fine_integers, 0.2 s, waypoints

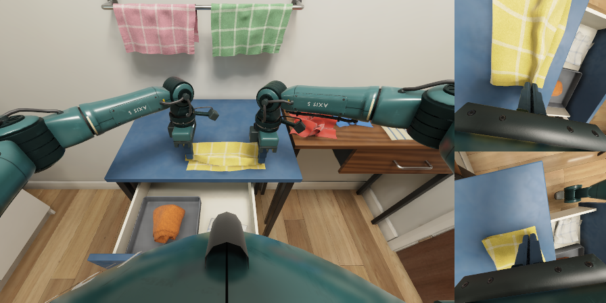R 490 -109 208, -12 1 -99, -99 0 12, 2. L 506 119 210, -13 -1 -99, -99 0 13, 2. Base. Head 0 48. Camera 108 0 666, 67 0 -74, 0 -100 0
49046,-10891,20778,21644,-21641,-1340,215,50582,11937,21044,21546,-21490,-1293,224,0,0,0,-16,8383

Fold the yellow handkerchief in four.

48541,-10990,19885,22101,-22092,-401,459,50278,11937,19853,21995,-21946,-357,504,0,29,1,-16,8228
